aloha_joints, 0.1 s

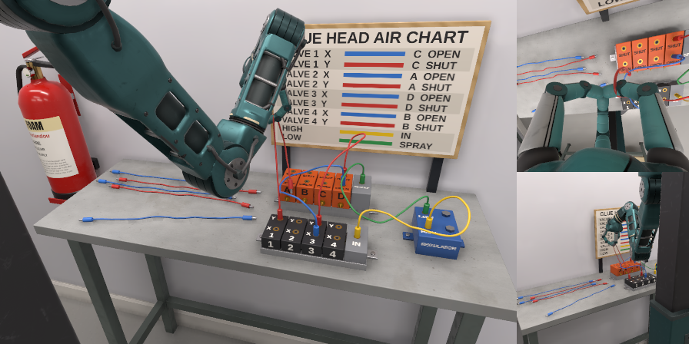R joints 18 27 114 48 -106 134, 530 -40 235, 22 9 -97, -56 -80 -20, 0, tips 0 -8 137, 7 4 138, -6 3 138. Torso joints 766. Base. Camera -189 -326 534, 80 35 -48, 37 -93 -5
[0.311, 0.475, 1.988, 0.841, -1.852, 2.345, 0.00, 0.000, -0.008, 0.137, 0.007, 0.004, 0.138, -0.006, 0.003, 0.138, 0.766, 0.000, 0.000, 0.000]

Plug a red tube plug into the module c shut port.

[0.310, 0.474, 2.004, 0.840, -1.860, 2.348, 0.00, 0.000, -0.003, 0.134, 0.000, -0.001, 0.132, 0.002, -0.001, 0.132, 0.767, 0.000, 0.000, 0.000]
